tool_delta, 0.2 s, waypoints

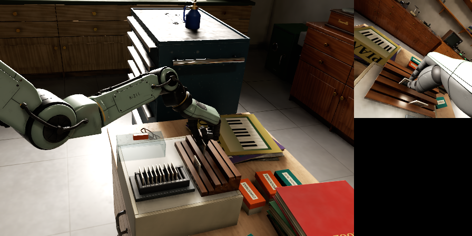R 121 569 832, 9 100 2, 98 -9 15, 0, tips 19 47 149, 22 66 151, 8 52 89, -13 49 79. Base. Camera 771, 3 51 86, 100 -7 0

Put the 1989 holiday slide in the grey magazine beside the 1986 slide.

R499500485t501510496i502491496m500500496r500500496 B500500500
